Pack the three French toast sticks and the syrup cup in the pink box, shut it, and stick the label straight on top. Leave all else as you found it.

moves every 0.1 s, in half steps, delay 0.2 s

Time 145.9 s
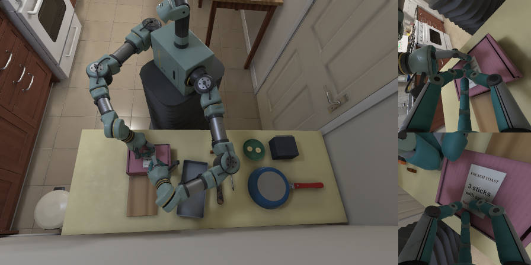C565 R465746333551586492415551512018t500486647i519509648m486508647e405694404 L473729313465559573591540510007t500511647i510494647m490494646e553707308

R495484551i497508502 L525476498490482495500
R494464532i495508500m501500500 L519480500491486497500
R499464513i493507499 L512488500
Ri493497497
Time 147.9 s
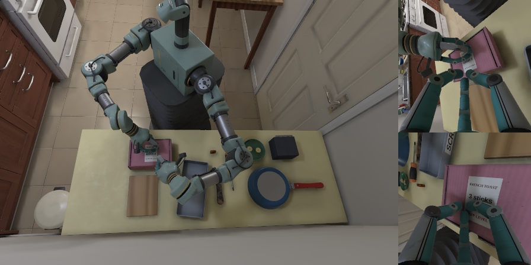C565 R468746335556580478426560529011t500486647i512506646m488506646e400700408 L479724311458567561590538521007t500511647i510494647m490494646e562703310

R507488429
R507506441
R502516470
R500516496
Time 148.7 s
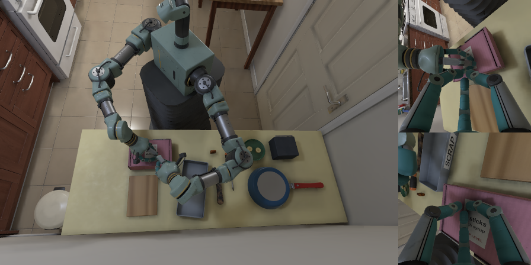C565 R469746323556580478426560529010t500486647i512505646m488505646e409700401 L479724311458567561590538521007t500511647i510494647m490494646e562703310

R445488500
R452504502
R473516503
R495518503
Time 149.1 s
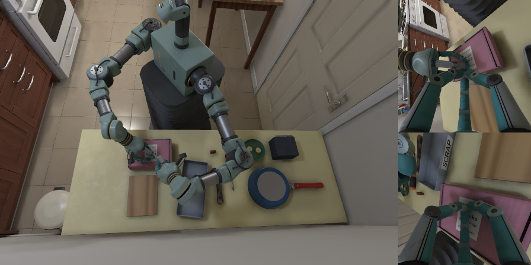C565 R461744323556580478426560529012t500486647i512507647m488507646e406698403 L479724311458567561590538521007t500511647i510494647m490494646e562703310

R502508503
R504494509
R502482522
R499480553
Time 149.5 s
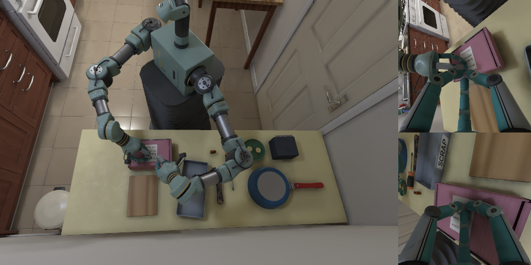C565 R461746323556580478426560528011t500486647i512505646m489506646e406699403 L479724311458567561590538521007t500511647i510494647m490494646e562703310

R494488580
R495504570
R497518540
R502518511
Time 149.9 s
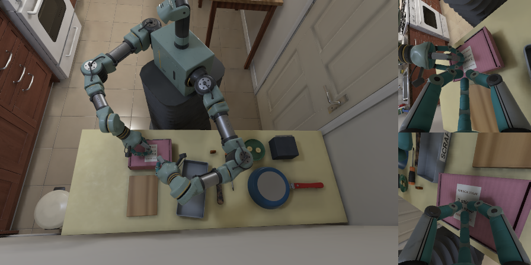C565 R460744333556580478425560529012t500486647i512507647m488507646e397699411 L479724311458567561590538521007t500511647i510494647m490494646e562703310

hold
R503492501
R501476502
R496458505
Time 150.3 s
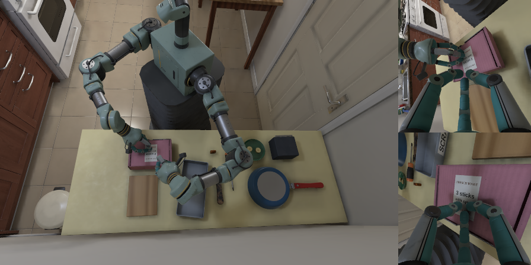C565 R460746334556580478426560529011t500486647i511506646m488506646e396700411 L479724311458567561590538521007t500511647i510494647m490494646e562703310

R490448506
R493458507
R496476505
hold
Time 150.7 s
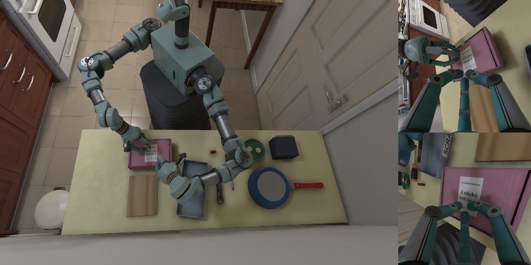C565 R459739335556580478426560529012t500486647i512507647m488507646e396695412 L479724311458567561590538521007t500511647i510494647m490494646e562703310

hold
hold
R483476511500504500500t500496500i503502500m496502500 L522488512499492498500t500504500i503498500m497498500
R462452519499508498500t500488500i511506500m489506500 L543478522499484498500t500513500i511494500m489494500
R436436529498512497500t500482500i516509500m484509500 L565466532496476498500t500520500i518490500m483490500
